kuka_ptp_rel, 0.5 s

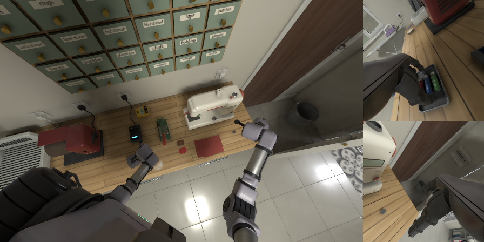R joints 22 -1 80 156 63 -158, 625 -218 244, 7 -18 -98, 93 -35 13, 96, tips 15 -12 123, 26 105 124, 5 106 125, -16 106 122, -40 102 103. L joints -20 -2 77 -23 -89 150, 128 346 21, -1 1 -100, 80 -60 -1, 39, tips 15 -10 125, 24 -83 126, 5 -44 74, -11 -40 67, -27 -38 60. Torso joints 751. Base. Camera 209 27 988, 32 18 -93, 49 -87 0

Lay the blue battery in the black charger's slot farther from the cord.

L: GRIP(24.4)
L: SET_thumb({thumb_x 0.1, thumb_y -7.2, thumb_z 0.1})
L: SET_index({index_x -1.1, index_y 7.3, index_z 0.0})
